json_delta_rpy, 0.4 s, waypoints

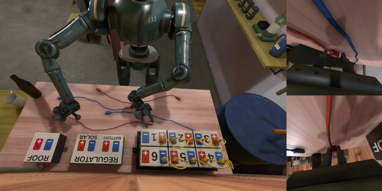R 482 -503 40, 0 -76 -65, 100 1 0, 17. L 503 91 16, 57 52 -64, -66 75 1, 43. Base. Camera 767 6 836, -49 4 -87, -2 100 6

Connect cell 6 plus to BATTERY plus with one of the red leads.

{"right": {"position": {"x": 0.1, "y": 0.3, "z": 0.1}, "grip": 0.00}, "left": {"position": {"x": 0.1, "y": -0.4, "z": 0.1}, "rotation": {"roll": 0.0, "pitch": 0.0, "yaw": 4.5}}}
